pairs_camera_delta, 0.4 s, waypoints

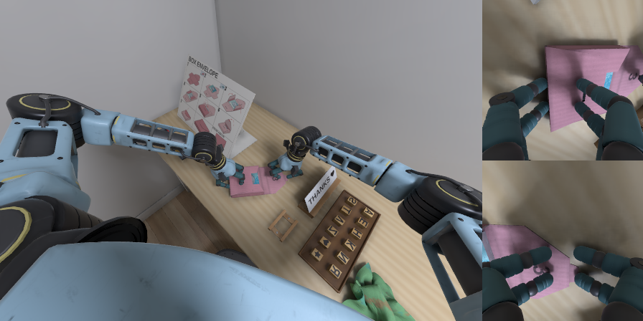R 166 61 677, -16 58 80, 98 1 19, 22, tips 19 -19 109, 19 19 109, -19 22 109, -19 -19 109. L -28 75 628, 34 51 79, 94 -27 -22, 36, tips 18 25 131, 19 -27 131, -19 -27 131, -19 25 131. Base. Camera 587, 0 -57 -82

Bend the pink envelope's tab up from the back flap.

R: position x=-1 y=+2 z=+3 rotation rx=+0.6 ry=+3.9 rz=-2.8 grip=+1 thumb thumb_x=+0 thumb_y=+0 thumb_z=-1 index index_x=+0 index_y=+1 index_z=+0 middle middle_x=+0 middle_y=-5 middle_z=+1 ring ring_x=+0 ring_y=-1 ring_z=+0 | L: position x=+1 y=+1 z=+1 rotation rx=-0.1 ry=+0.0 rz=+0.0 grip=-3 thumb thumb_x=+0 thumb_y=+1 thumb_z=+0 index index_x=+0 index_y=+4 index_z=-1 middle middle_x=+0 middle_y=+4 middle_z=+0 ring ring_x=+0 ring_y=+0 ring_z=+0 | base forward=+0 left=+0 turn_left=+0.0
